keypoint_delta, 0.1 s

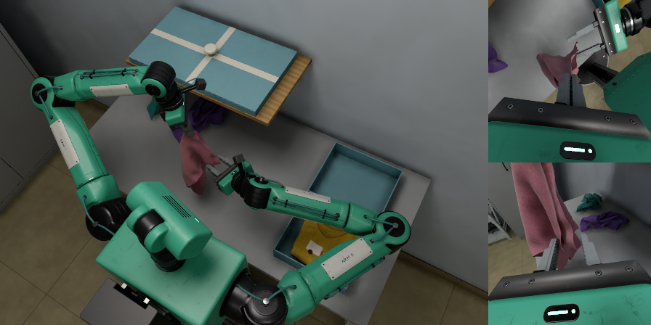R -180 1170 681, -64 34 69, 73 0 68, 38. L -238 1029 709, 21 97 -13, 10 -16 -98, 2. Base. Camera 1452, -7 86 50, 100 8 0

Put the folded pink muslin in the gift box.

R492500495514500518513500505 L500500500500501504501499496 B500500500
